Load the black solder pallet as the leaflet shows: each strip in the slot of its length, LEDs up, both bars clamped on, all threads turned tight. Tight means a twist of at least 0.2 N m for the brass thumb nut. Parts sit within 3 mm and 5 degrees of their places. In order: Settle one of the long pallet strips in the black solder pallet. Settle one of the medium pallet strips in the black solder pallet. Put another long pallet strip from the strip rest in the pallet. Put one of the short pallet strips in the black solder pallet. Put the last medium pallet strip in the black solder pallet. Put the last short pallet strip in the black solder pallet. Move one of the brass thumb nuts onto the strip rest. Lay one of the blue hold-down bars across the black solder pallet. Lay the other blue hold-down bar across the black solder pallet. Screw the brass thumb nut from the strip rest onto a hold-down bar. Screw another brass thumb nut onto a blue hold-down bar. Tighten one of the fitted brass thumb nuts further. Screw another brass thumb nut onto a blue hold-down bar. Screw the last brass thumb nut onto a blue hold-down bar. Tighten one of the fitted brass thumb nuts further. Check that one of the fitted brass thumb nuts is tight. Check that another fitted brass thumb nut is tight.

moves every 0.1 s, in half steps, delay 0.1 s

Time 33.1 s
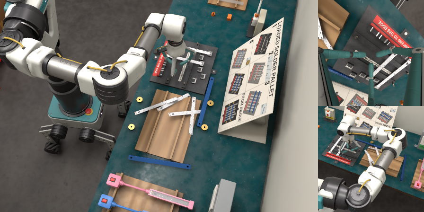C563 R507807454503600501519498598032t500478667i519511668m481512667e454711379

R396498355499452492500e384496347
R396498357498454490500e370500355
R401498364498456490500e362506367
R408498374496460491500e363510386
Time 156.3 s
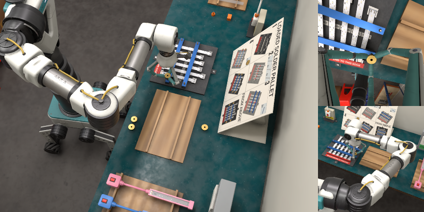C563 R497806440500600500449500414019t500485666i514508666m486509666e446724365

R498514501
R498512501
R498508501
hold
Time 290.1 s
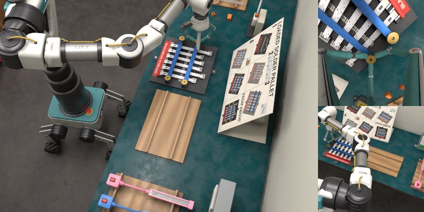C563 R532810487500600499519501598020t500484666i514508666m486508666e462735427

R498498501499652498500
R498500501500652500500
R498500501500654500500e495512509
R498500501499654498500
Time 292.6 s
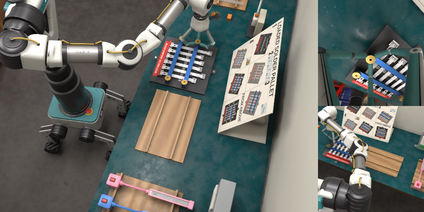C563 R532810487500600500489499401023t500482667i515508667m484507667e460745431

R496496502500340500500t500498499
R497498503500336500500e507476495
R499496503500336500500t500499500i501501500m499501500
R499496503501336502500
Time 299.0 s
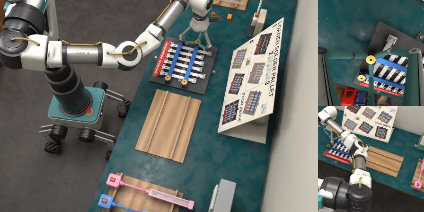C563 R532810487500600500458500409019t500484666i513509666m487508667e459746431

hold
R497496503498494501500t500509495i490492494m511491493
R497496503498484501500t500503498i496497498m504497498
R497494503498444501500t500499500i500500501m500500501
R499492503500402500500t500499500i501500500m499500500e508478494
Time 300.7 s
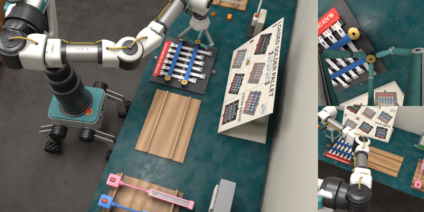C563 R532809488500600500595500530030t500478667i518511667m482511667e462738427

R498498501500346500500
R498498501500346500500e503484501
R498498501500346500500
R497496503500346500500
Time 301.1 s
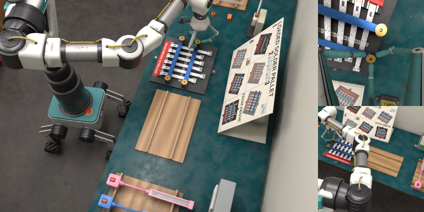C563 R532809487500600500541500591031t500478668i519511668m482511667e462735427

R497496503500344500500
R496496502498344501500e502488506
R498498501498346501500
R498498501498346501500
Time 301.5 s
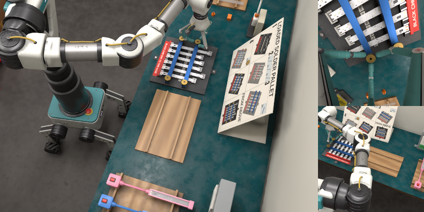C563 R532809488500600500459500591031t500478668i519511668m482511667e462733426

R499498503500346500500
R498496501500346500500e502490504
R498496501500346500500
R498498501500346500500
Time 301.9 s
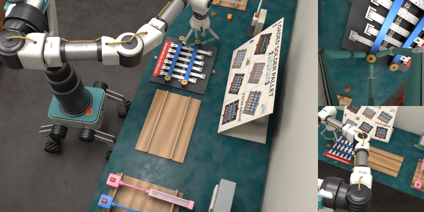C563 R532809488500600500405500530031t500478668i519511668m482511667e463732427

R496502502500346500500e502494506
R496504502500352500500
R496502502500392500500
R498500501500438500500
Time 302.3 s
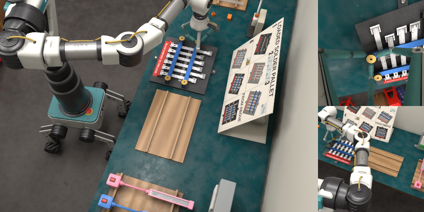C563 R532809488500600500414500449031t500478668i519511668m482511667e463731426

hold
R499498503
hold
hold
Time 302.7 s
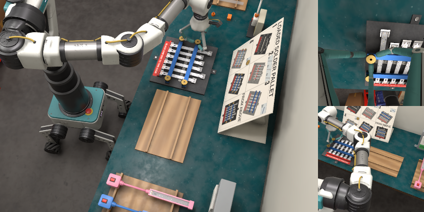C563 R532810487500600500431500428031t500478668i519511668m482511667e463730426

R496498502500504500500t500503500i497498500m502499501
R496498502500514500500t500505500i496497500m504497501
R498498501500554500500t500505500i495497500m504497500
R498498501500596500500t500505500i495498500m505497500e501502508
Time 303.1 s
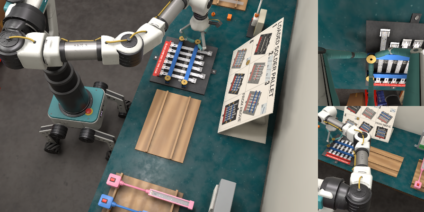C563 R532810488500600500428500431024t500482668i516509668m484509668e463731426

R498500501500628500500t500501499i499500499m501499499
R496500502499644498500t500506496i493497495m507495495
R496500502499650498500t500511492i487494491m513492491
R496498502500654500500t500514491i483492490m516490489e499508509
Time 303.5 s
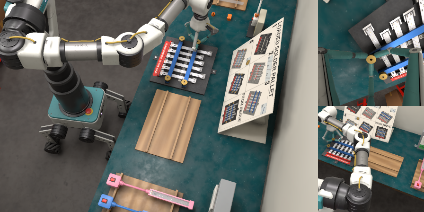C563 R532810487500600500400500491020t500484667i515507667m486509667e463731426

R497496503500654500500t500512493i484493492m516490491
R497496503500654500500
R497496503499654498500i484494492m515490491e499506509
R497496503499654498500
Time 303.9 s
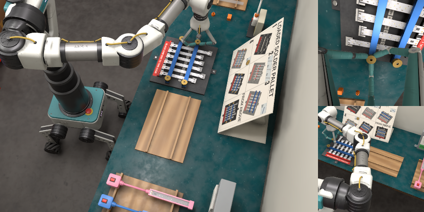C563 R532810487500600500427500568018t500485666i515506666m487509666e462733426

R497496503499654498500
R497496503500654500500
R497496503500654500500e498508512
R499496503500654500500
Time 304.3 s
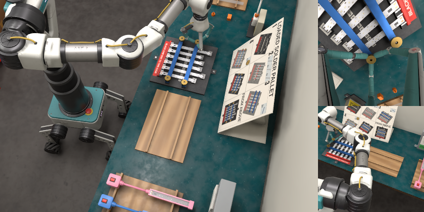C563 R532810487500600500503500600018t500485666i514506666m487509666e462735426

R499496503499654498500i484495492m515489491
R499496503499654498500
R499496503500656500500e498510512
R499496503500656500500
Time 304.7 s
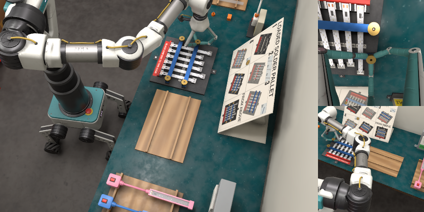C563 R532810487500600500576500565018t500485666i514506666m486508666e462737427

R499496503500654500500
R499496503500654500500
R498496501500654500500e497512512
R498496501500654500500
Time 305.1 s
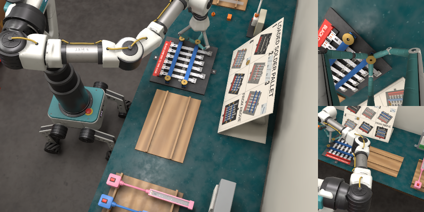C563 R532810488500600500599500486018t500485666i513507666m486508667e461739428

R498496501499654498500i484495492
R498496501499654498500e497514512
R498496501500654500500
R498496501500654500500
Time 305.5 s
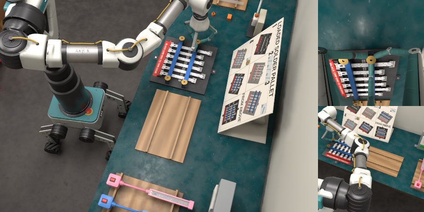C563 R532810488500600500555500417018t500485666i513507666m486508667e460742429

R498496501500654500500e494518516
R496496502499648498500
R496496502499608498500
R496496502499562498500
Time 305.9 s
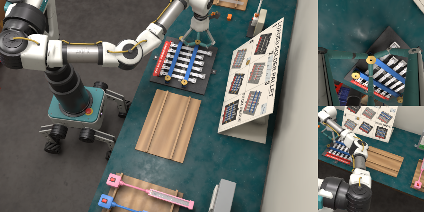C563 R532810488500600500477500403018t500485666i513507666m486508667e460745431

hold
R496496502500510500500t500510495i485496493m515491491
Rt500511494i484495492m516490490
hold
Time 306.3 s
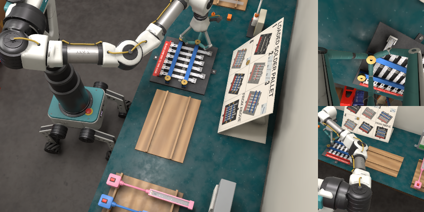C563 R532810488500600500459500409019t500485666i514508666m486508667e459746431

Rt500508496i487496494m513492493
R496496502500496500500t500503499i495499498m505497498
R496496502500484500500t500499500i500500501m500500501
R496494502500446500500i501500500m499500500e505486496
R496492502500404500500t500499499i501501499m499501499
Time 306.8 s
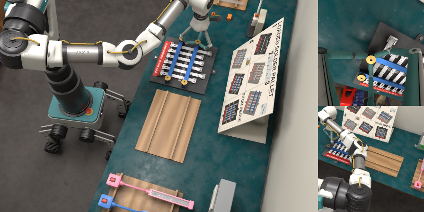C563 R532810488499600500461500408021t500484667i515508667m485508668e459746431

R496494502500372500500t500498499i501501499m499501499
R498494501500356500500t500496499i502501499m497502499e505474491
R498496501500350500500t500498500m497502500
R498496501500346500500m499501500
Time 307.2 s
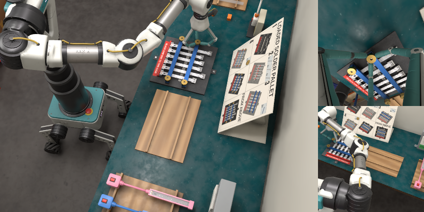C563 R532809488500600499519500402026t500481666i517510667m483510667e460743430

R498496501500346500500t500500501i501501500
R498498501500346500500t500499501
R496498502500346500500i501501500e505480496
R498498501500346500500t500499501i501500501m500500501
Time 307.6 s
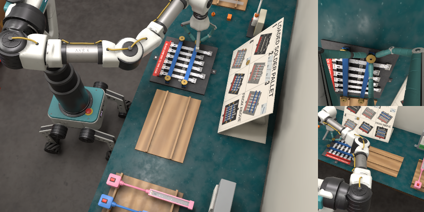C563 R532809488500600499586499449029t500480667i518511667m481511667e461740428

R498496501500346500500
R497498499499346503500
R496498502499346503500e502482504
R498498501500346500500
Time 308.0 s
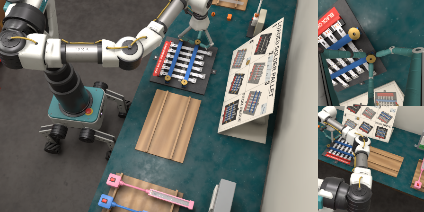C563 R532809488501600500598499520031t500479667i519511668m481511668e462737427

R498496501500346500500
R497498499500346500500
R497498503500346500500e502486504
R497498503500346500500
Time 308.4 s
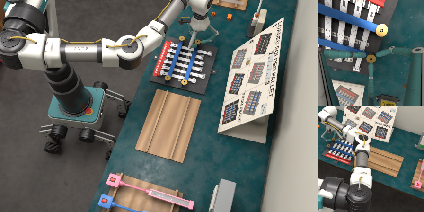C563 R532809487500600500541500591031t500479667i519511668m481511668e462735426

R497496503500346500500
R496496502500346500500
R496498502500346500500e502488504
R498498501499346498500
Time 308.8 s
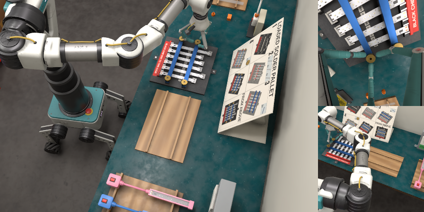C563 R532809488500600500459500591031t500479667i519511668m481511668e462733426

R498498501499346498500
R498496501499346498500
R498496501498346501500e500490506
R496498502498346501500
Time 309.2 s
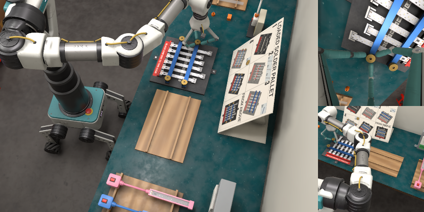C563 R532809488500600500405500530031t500479667i519511668m481511668e463732425

R496500502500346500500
R496504502500354500500
R498502501500394500500
R498502501500438500500e499496507
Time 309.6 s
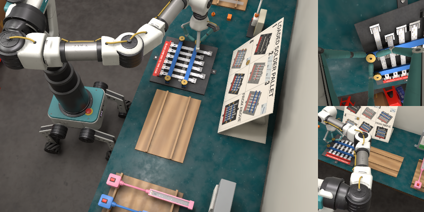C563 R531809487500600500414500449031t500479667i519511668m481511668e463731425

hold
hold
hold
hold
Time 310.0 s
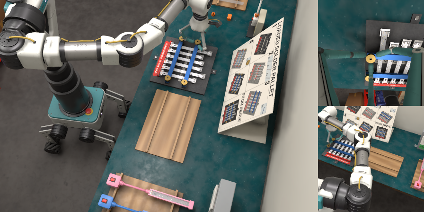C563 R531810487500600500431500428031t500479667i519511668m481511668e463730426

R497498503500504500500t500503500i497499500m503499500
R497496503500516500500t500505500i495498500m505497500
R497498503500554500500t500505500
R498498501500596500500t500501500i496497500m505497500
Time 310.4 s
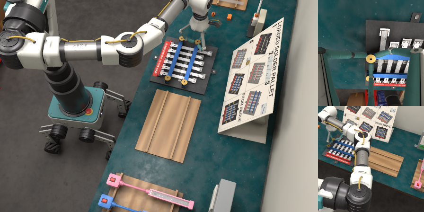C563 R531810488500600500427500431023t500482668i516509668m485509668e463730426

R498498501499630498500t500502498i497498498m503498498e500506504
R497498499499646498500t500508495i491495494m508495494
R498498501500652500500t500514492i485493491m513492491
R497498499500654500500t500514492i484492491m515492491
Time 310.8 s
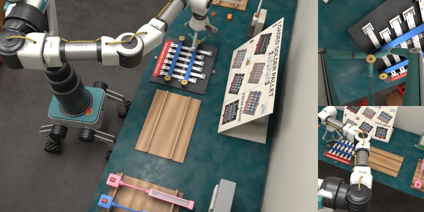C563 R532810488500600500400500492020t500483667i515508667m487507667e463731426

R496496500500654500500e499508507
R496496500500654500500
R496496500500654500500
R496496500500654500500e497506503
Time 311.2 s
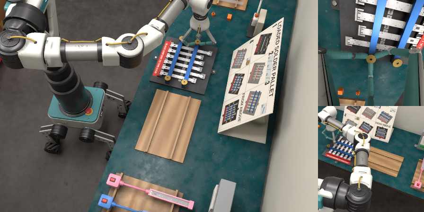C563 R532810488500600500428500569019t500484666i514508666m487507667e462733426

R494496500500654500500
R494496500500654500500
R494496502499654498500
R494496502499654498500e495512504
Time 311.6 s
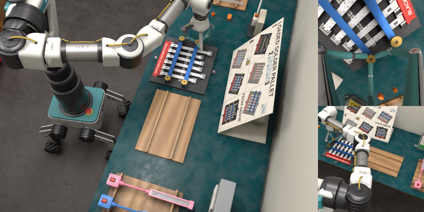C563 R532810487500600500503500600019t500485666i513509666m486507667e462734426

R494496502499654498500
R494496502502654499500
R494496502502654499500e498514505
R494496502502654499500
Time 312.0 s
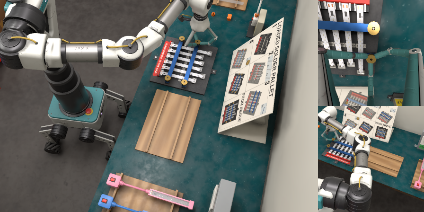C563 R532810487500600500577500564019t500485666i514509666m486507667e462736427

R495496504500654500500t500511494i486490491m516493491
R495496504500654500500e498514510
R495496504500654500500
R497496503500654500500
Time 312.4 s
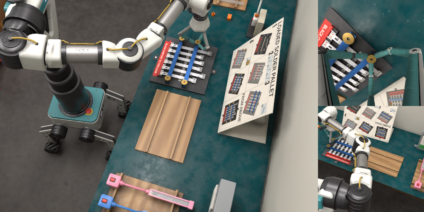C563 R532810487500600500599500485019t500485666i514508666m487508666e461739427

R497496503500654500500
R497496503500654500500e495514515
R497496503500654500500
R499496503500656500500
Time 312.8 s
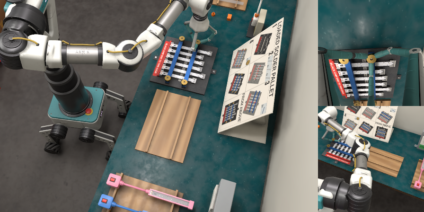C563 R531810487500600501555501416019t500485666i515508667m488508666e461742428

R499496503500656500500e494516518
R498496501498648501500
R498496501498608501500
hold
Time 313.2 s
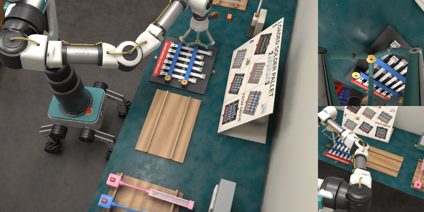C563 R531810488500600500476500403019t500485666i515508667m488508666e460745429

hold
hold
hold
Ri484491490
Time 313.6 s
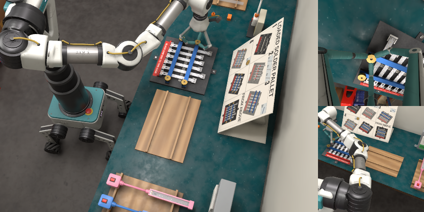C563 R531810488500600500459500409019t500485666i515508667m488508666e459746431

Rt500508496i487493493m511494494
R498496501500498500500t500503498i495498498m504498498
R498496501500486500500t500499500i500500501m500500501
R498494501500446500500t500499500i501500500m499501500
R498492501500404500500t500499500i501500500e507480491
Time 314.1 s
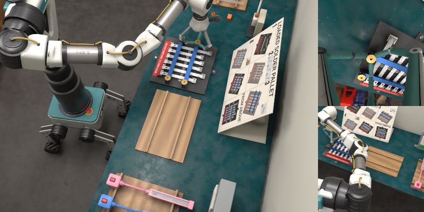C563 R531810488500600500460500408021t500483666i515509667m486508667e459746431

R498494501500372500500t500498499i502501499m499501499e508476488
R498494501500356500500t500497499i503501499m498502499
R498496501500348500500
R496498502500346500500t500499501m497502500
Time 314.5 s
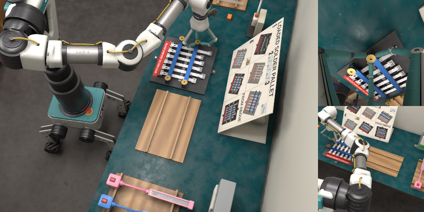C563 R532809487500600500519500402026t500480666i518510667m484509667e460743429

R498498501500346500500e505478496
R498498501500346500500t500499502i500501501
R498498501500346500500t500499501m499500501
R498498501500346500500
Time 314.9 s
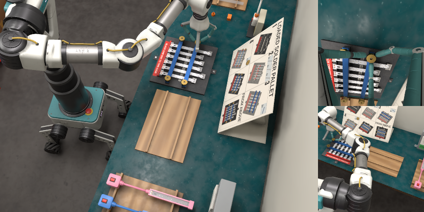C563 R532809487500600500586500449030t500479667i519510667m482511667e461740427

R498498501500346500500e503480501
R498496501498346501500
R496496502498346501500
R497498503500346500500
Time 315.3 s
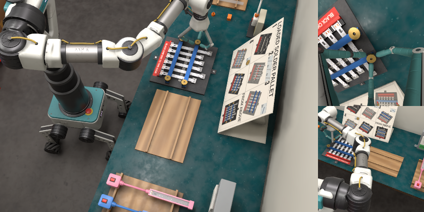C563 R532809487500600500595500530032t500478668i519511668m481511668e462737426

R498498501500346500500e503486501
R498498501500346500500
R498498501499346498500
R497498503500346500500
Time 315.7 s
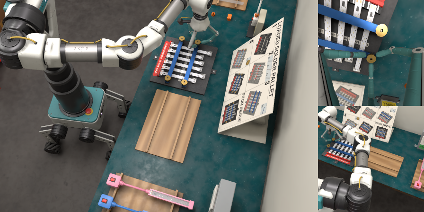C563 R532809487500600500541500591032t500478668i519511668m481511668e462735426

R498498501499346498500e503488503
R498496501498346501500
R498496501497346499500
R498498501500346500500
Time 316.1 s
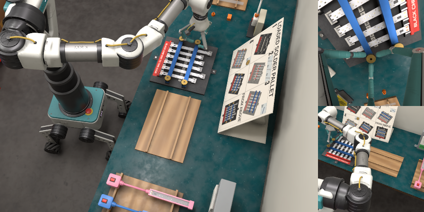C563 R532809487500600500459500591032t500478668i519511668m481511668e462733426

R499498503500346500500e502490504
R498498501500346500500
R499498503499346498500
R498498501499346498500
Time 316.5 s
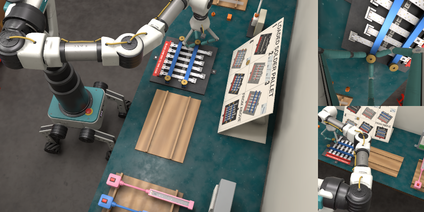C563 R532809487500600500405500530032t500478668i519511668m481511668e463732426

R496500502499346498500e502492504
R496502502498354501500
R498502501498392501500
hold
